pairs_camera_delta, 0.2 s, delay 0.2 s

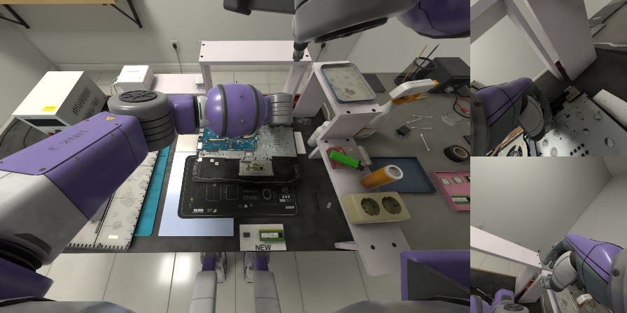R 123 -207 290, 16 7 98, 34 -94 1, 24, tips 15 28 124, 24 67 125, 6 66 125, -10 40 66. L 135 -123 602, 1 42 91, -13 90 -42, 0, tips 18 -40 106, 20 -52 108, 7 -44 65, -10 -42 58. Base. Head 0 63. Camera 500, 0 -45 -89

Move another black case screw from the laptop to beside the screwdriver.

R: position x=+0 y=+0 z=+0 grip=-1 thumb thumb_x=+0 thumb_y=+0 thumb_z=+0 index index_x=+0 index_y=+0 index_z=+0 middle middle_x=+0 middle_y=+0 middle_z=+0 ring ring_x=+0 ring_y=+0 ring_z=+0 | L: position x=-12 y=-18 z=-5 rotation rx=+0.0 ry=+0.4 rz=+0.7 thumb thumb_x=+1 thumb_y=-3 thumb_z=-2 index index_x=+0 index_y=+3 index_z=-2 middle middle_x=+0 middle_y=-1 middle_z=-1 ring ring_x=+0 ring_y=+0 ring_z=+0 | head pan=+0.0 tilt=-0.1
